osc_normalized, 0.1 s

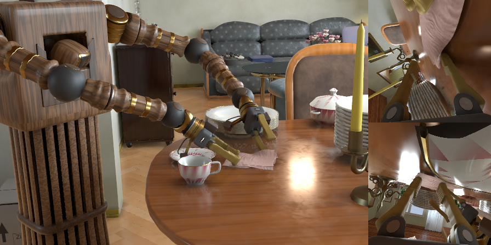R 558 239 23, 62 51 -59, -64 77 0, 36. L 599 345 40, 76 -45 -47, -40 24 -88, 50. Camera 1317 -727 450, -68 69 -26, 72 69 -4

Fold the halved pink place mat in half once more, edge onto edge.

[0.000, 0.000, -0.003, 0.000, 0.000, 0.000, 0.28, 0.006, -0.011, 0.001, -0.005, -0.002, -0.020, 0.00]
